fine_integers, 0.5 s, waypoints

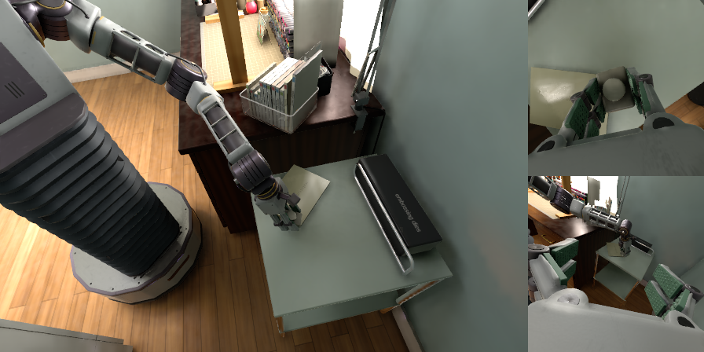R 467 -192 407, 28 91 -31, 95 -31 -4, 112. L 734 272 77, 35 15 -92, 36 -93 -2, 45. Camera 915 -31 756, -39 46 -80, 83 56 -8
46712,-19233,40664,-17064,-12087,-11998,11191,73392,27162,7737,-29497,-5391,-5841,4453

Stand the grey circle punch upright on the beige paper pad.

46694,-19242,40637,-17071,-12096,-12005,11194,70146,34601,7715,-26318,-11346,-6243,3454
